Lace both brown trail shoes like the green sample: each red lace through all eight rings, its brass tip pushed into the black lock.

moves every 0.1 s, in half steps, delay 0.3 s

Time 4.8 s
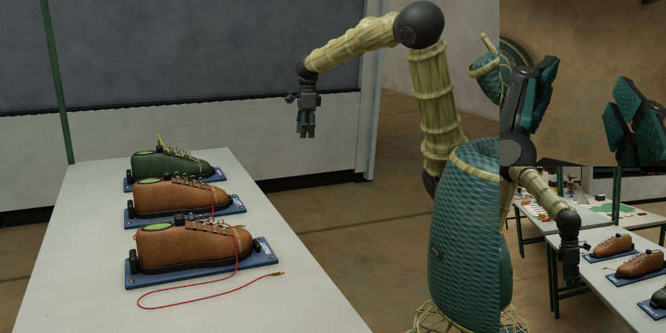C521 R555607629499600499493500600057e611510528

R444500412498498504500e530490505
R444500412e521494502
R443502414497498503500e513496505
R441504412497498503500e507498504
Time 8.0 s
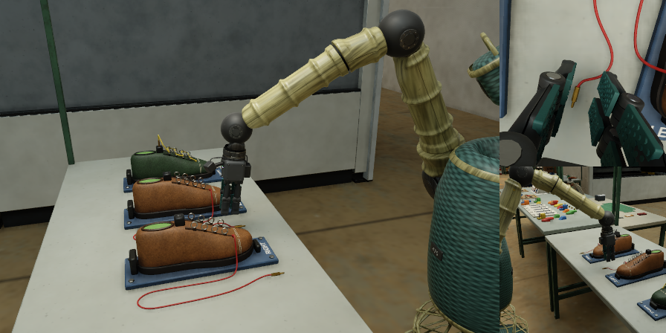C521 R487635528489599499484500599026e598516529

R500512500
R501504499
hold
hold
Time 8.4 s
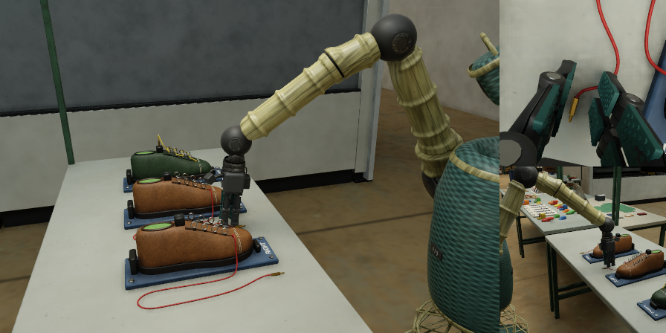C521 R486642528489599499484500599026e593518529

R500502500498500507500
R499506499497500514500
R500508500495498521500
R500510500497498525500
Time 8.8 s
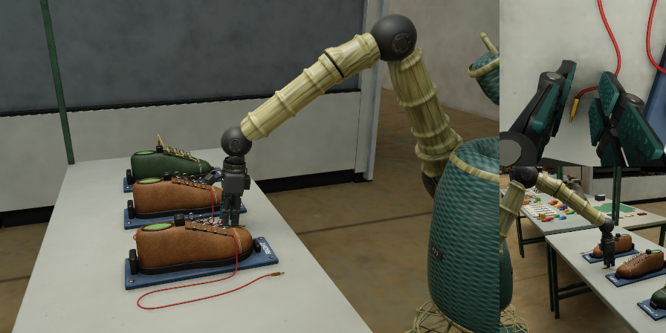C521 R486642528488599498484500599026e593518529

R500508500497498523500
R501506499497498517500
R500506500
R500504500500500503500
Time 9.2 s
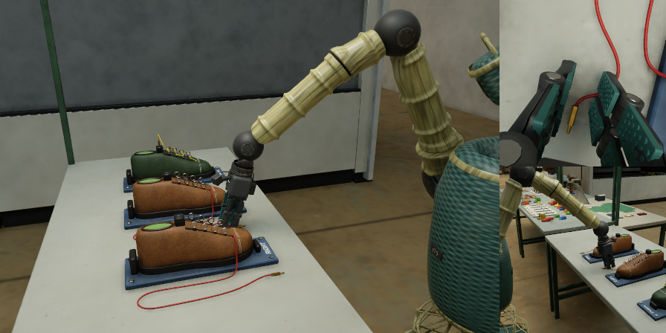C521 R486645528472596495482500598026e597516532

hold
R499504501
R500504500500500500490
R500504500500500500490
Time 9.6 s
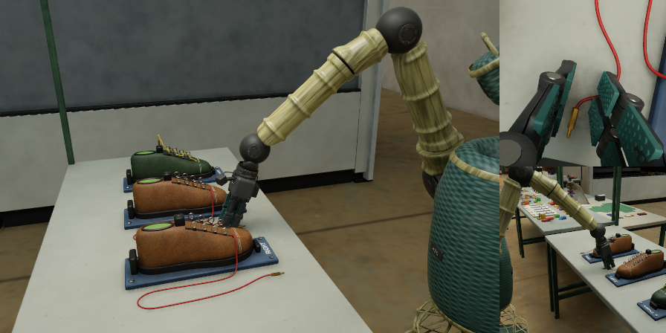C521 R486645528466594494482500598026e598514535

R500504500500500500477
hold
hold
hold
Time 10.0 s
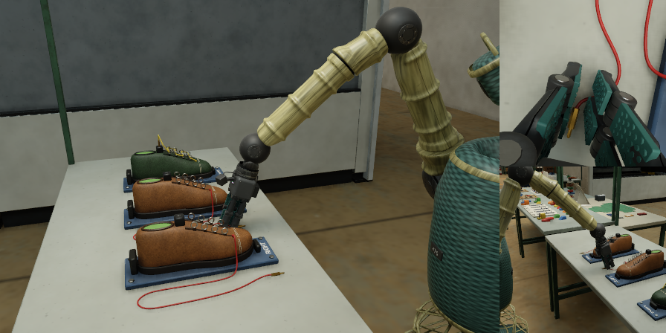C521 R487645528467594494482500598015e598514535

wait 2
R500480500
R499452499
R499426499501494499500
R499414499503488494500
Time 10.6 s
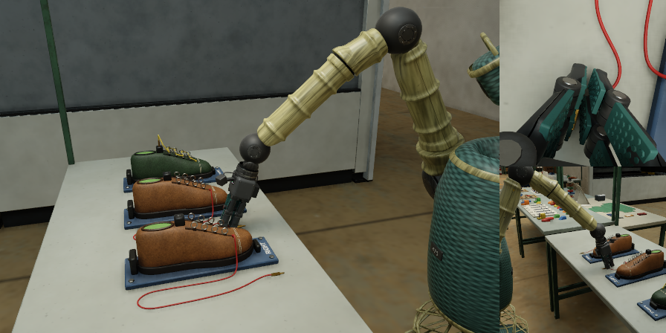C521 R486645528466594494482500598006e598514535

R497410500503484492500e531484509
R491414503504480490500e519488517
R478434512509470489500
R464464526510464488500
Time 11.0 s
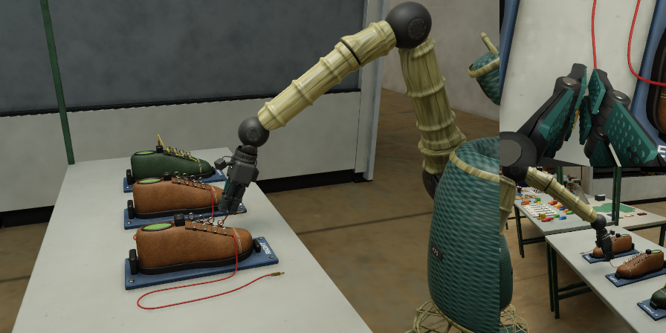C521 R486631527468595494477499597006e605511536

R452502537510462488500
R445526541512464489500
R451530538509472492500
R461522532509480495500
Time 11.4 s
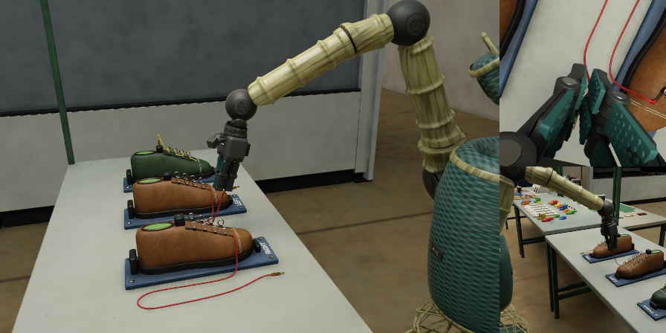C521 R482617530478597493457496590006e603510543

R480508516504488499500
R494502503
hold
hold
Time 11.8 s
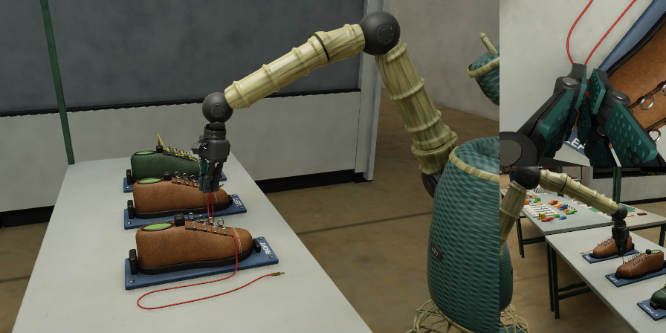C521 R471622539486599496438494578006e589517551

hold
hold
hold
hold
R493502496503482503500
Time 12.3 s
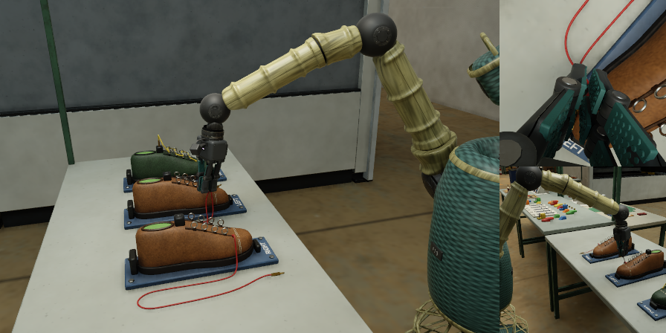C521 R470622539486599496436494577006e588518552

R487506493506462506500
R487510493507450507500
R490510493505442509500
R494506494504440510500
R499504499503440511500
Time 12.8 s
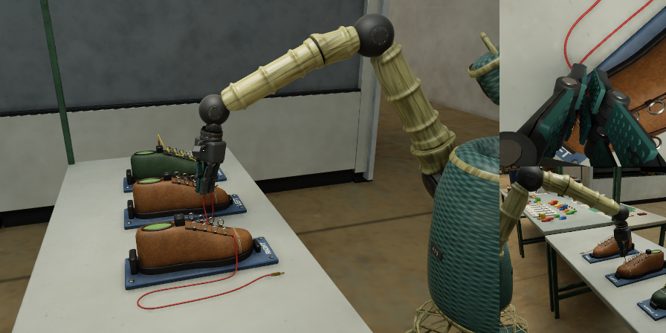C521 R469623538484599496423490563006e587518554

R503504500503440511500
R508504503500440511500
R510502504500444511500
R511500509498450510500e504514571
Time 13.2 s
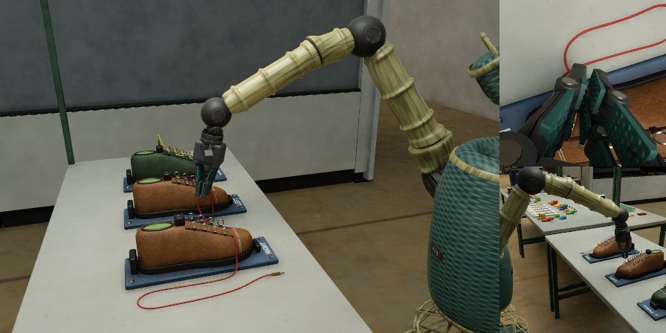C521 R468625537479597491404482521006e586520567

R511498506498462507500e503514558
R508498506498474504500
R503500511499486501500
R500498514
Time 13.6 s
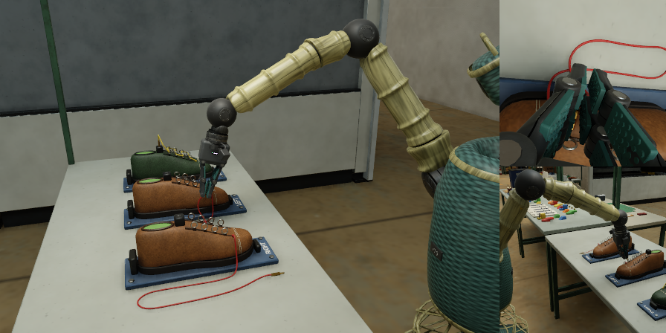C521 R470625539477596482405474482006e587522584

R498496516
R498496513
hold
hold
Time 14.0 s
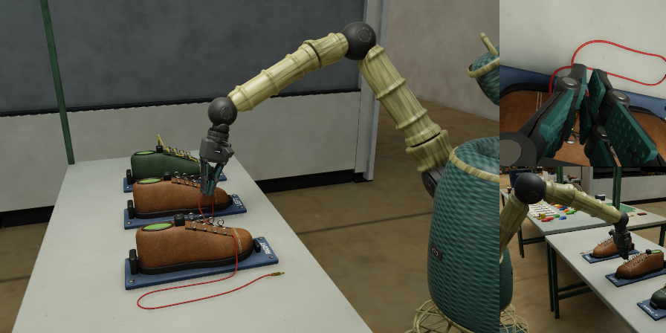C521 R470625541478595479408473474006e587524592

hold
R499498499
R497498500503500500500
R496498510508500503500
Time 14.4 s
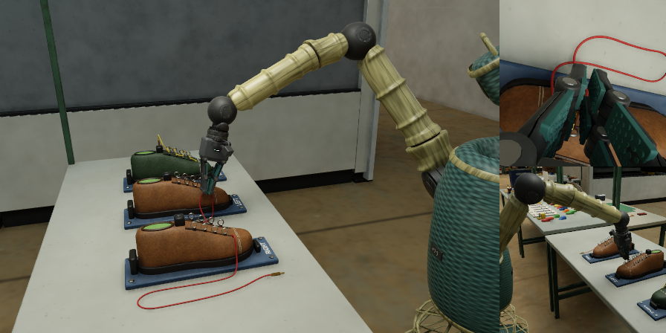C521 R470625542478595479407473474006e587525593

R495498521513500505500
R498498521508498503500
R497500514504496502500
hold
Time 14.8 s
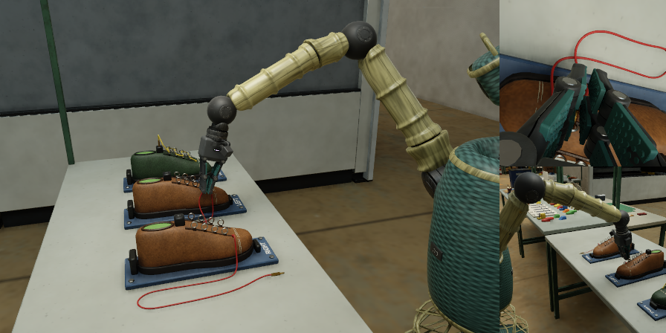C521 R469624544477596483408472473006e587524592

R499500501501500499510
R499500501500500500506
R500500503500500500500
hold
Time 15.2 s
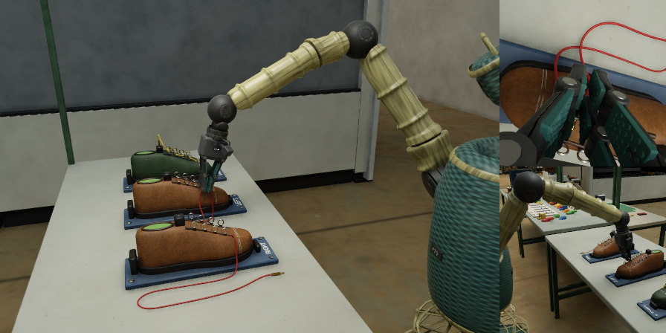C521 R469624547476596485409473470006e588523591

R503498503
R506486503
R510472502499500499504
R507470507489498497500
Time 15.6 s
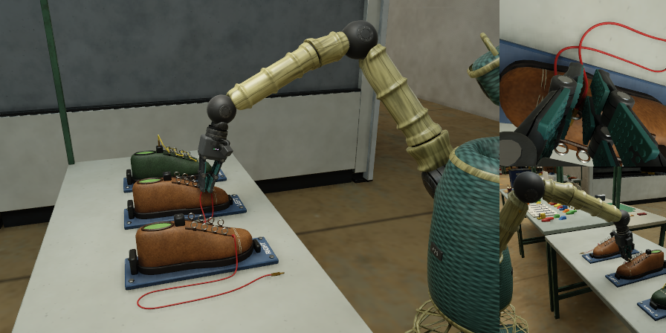C521 R469624546476596485409473470012e588524591

R503478511478494494500
R500488520469492491500
R498490521465492489500
R497492520464492488500
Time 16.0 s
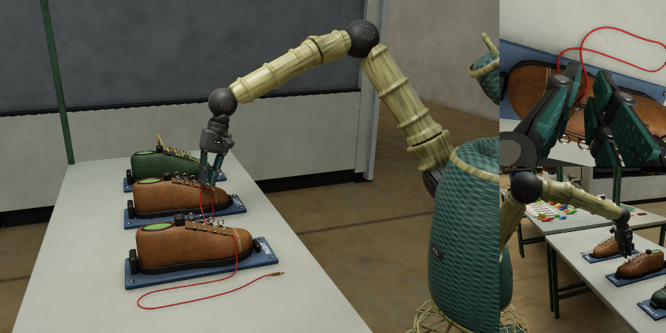C521 R470619548478595479408473471016e590524595

R495500521464492488500
R494506520462492489500
R494510517462492489500
R495514513473494492500
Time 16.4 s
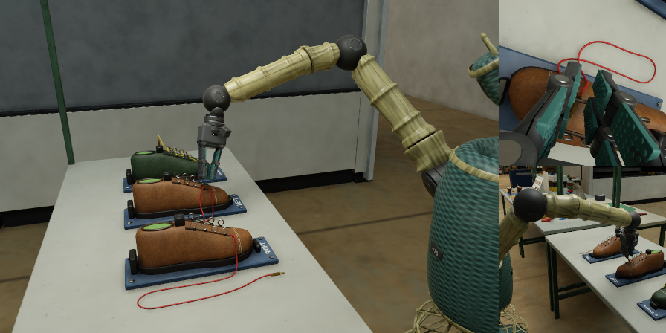C521 R469617552488588454408473472016e587535615

R496514507483496497500
R500506500
R500502500
hold
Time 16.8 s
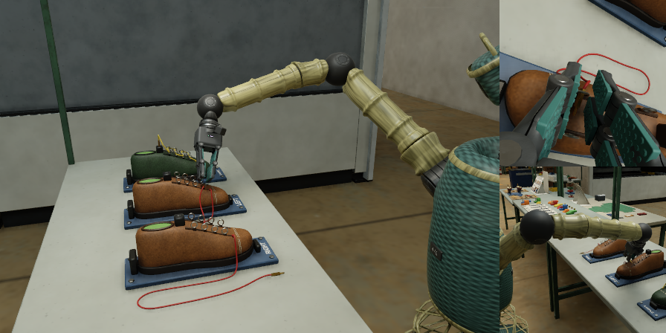C521 R468620556496576435408473473016e582551630

R500500497
hold
hold
R500498497
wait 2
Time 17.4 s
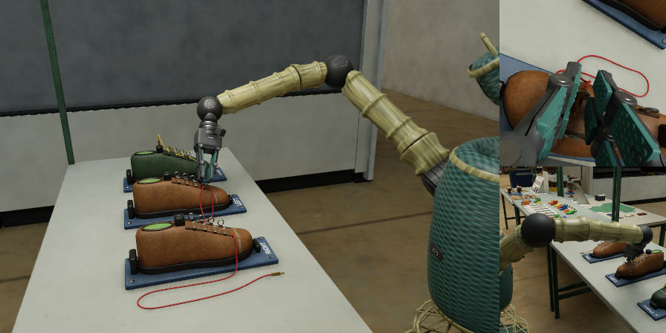C521 R468620556497574433408472474016e581553632

R501500499
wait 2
R497506497499500499500
R494514497
R494514497497498500500
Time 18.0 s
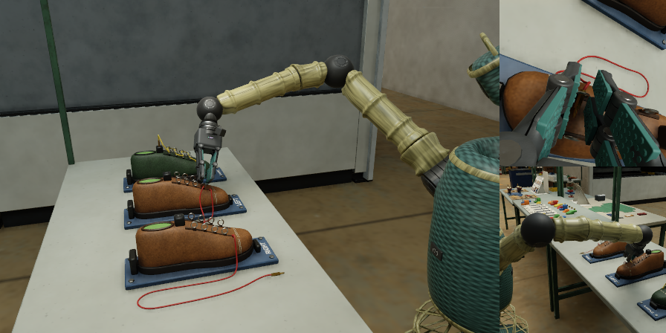C521 R468620556497574433408472474016e581553632

R497506497
R500502497500500500500
R500502497500500500484
R500502497500500500500
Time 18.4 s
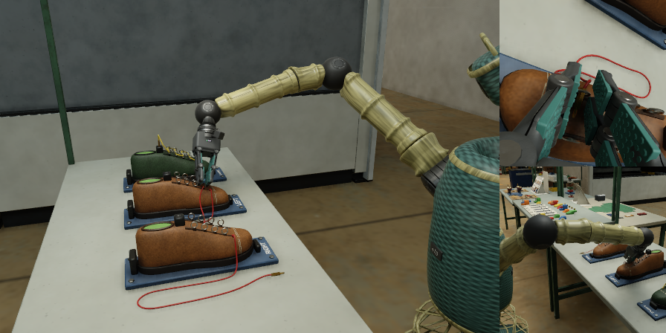C521 R467623555498573432408472473016e580555632

hold
R501500499
R501498499503502500500
R500494506517506503500
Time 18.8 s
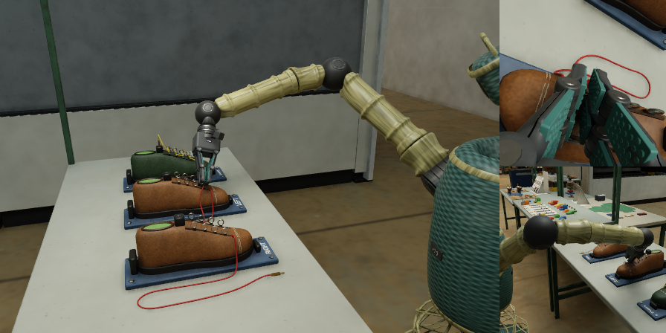C521 R467623555498573432408472473006e579555632

R497490511531508509500
R496492510538510511500
R496502510537510509500
R497506508522508506500
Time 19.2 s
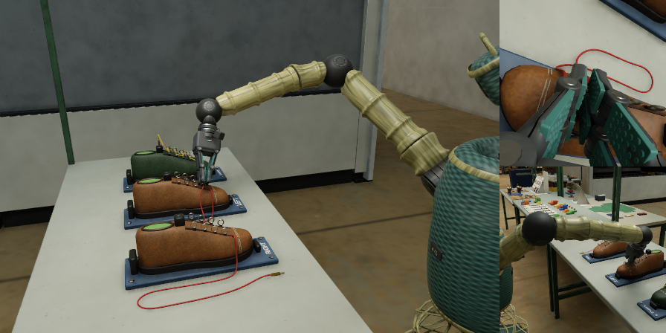C521 R467623556494578438407473474006e580552630

R497504506508504503500
hold
R499502499500498500510
R500502497500498500506
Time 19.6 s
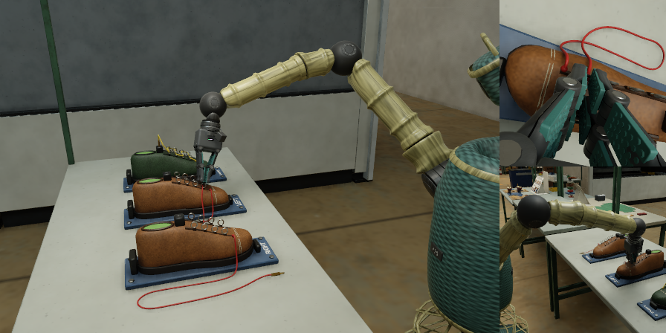C521 R466623558486589456407473474006e584540619

R501500499500500500500
hold
R500498497497500500500
R502500493487496495500
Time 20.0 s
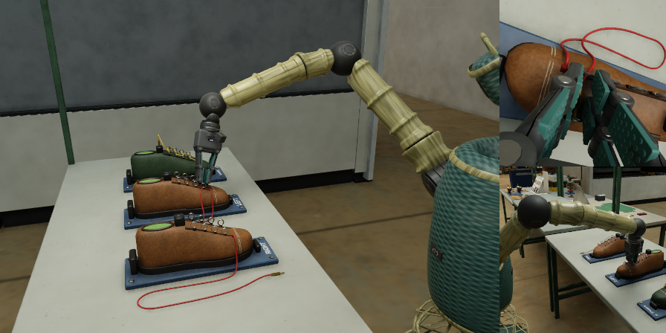C521 R466624558486589456408473473012e584540619

R505500487476492492500
R505500487469490491500
R506498489470492492500
R504498490482496495500
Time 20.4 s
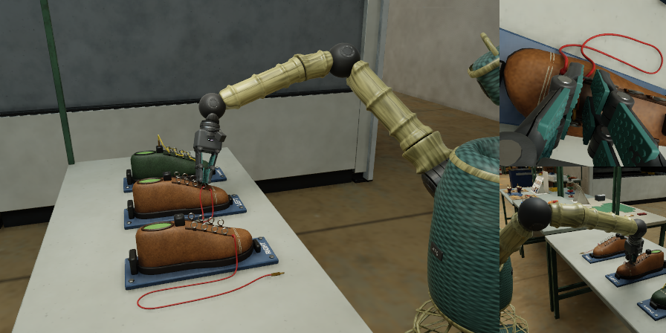C521 R466623557489586451408473473012e583542621

R503498494493498498500
hold
hold
R500500503
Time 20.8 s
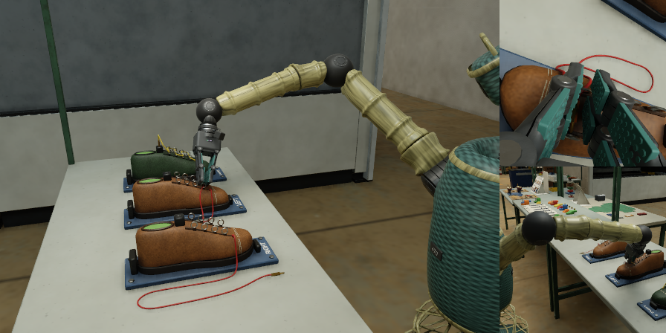C521 R467623555495577436408473473012e580552630

hold
R500500500
R499500499
hold
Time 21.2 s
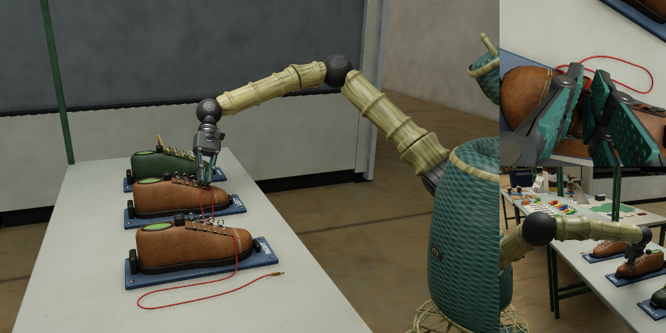C521 R467623555496577436408473473012e580552630

hold
hold
R501500499
R503502497499500501488
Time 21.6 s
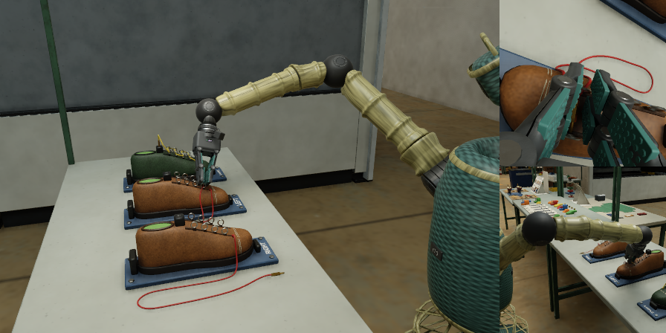C521 R467623555496577436408473473012e580552630

hold
R501500499
hold
R501500499503500500500
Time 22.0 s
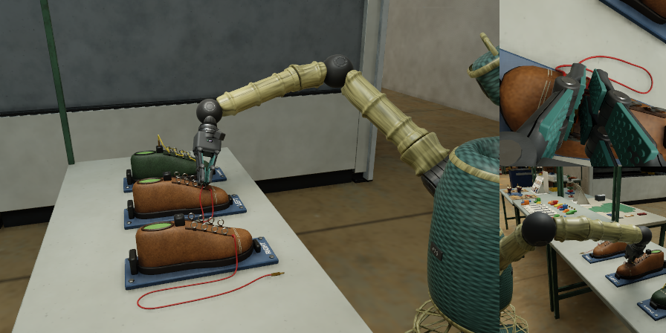C521 R467623555495576436408472474007e580553630

R500496500507502502500
R496492501514504503500
R496494507520506506500e509460466
R495498515520506506500e514460468
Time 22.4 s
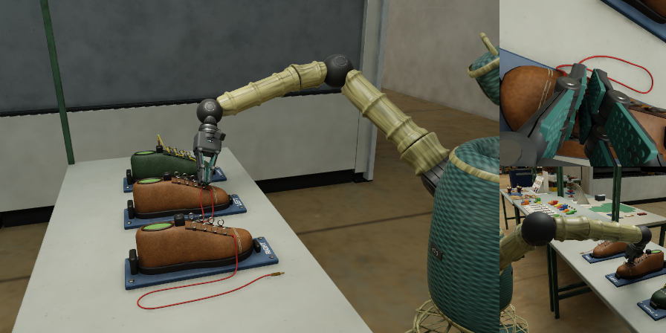C521 R467623555495577437408472473006e581552630

R498502513514504503500
R497502506507502502500
R497502500
R497502500501500501510
